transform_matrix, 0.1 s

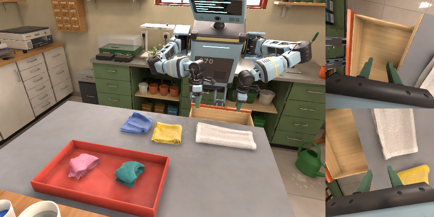R 532 -65 934, 7 13 -99, 100 0 7, 44. L 395 175 873, -16 0 -99, 99 1 -16, 39. Base. Camera 1545 -48 1476, -84 -18 -50, -22 97 2
right matrix: -0.009 0.997 0.071 0.532 0.991 0.000 0.134 -0.065 0.134 0.072 -0.988 0.934; gripper: 0.044
left matrix: -0.008 0.987 -0.163 0.395 1.000 0.009 0.003 0.175 0.004 -0.163 -0.987 0.873; gripper: 0.039
base: 0.000 0.000 0.000

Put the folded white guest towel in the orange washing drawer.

right matrix: -0.010 0.997 0.079 0.535 0.992 0.000 0.127 -0.053 0.127 0.080 -0.989 0.922
left matrix: -0.004 0.997 -0.080 0.444 1.000 0.005 0.006 0.191 0.007 -0.080 -0.997 0.881
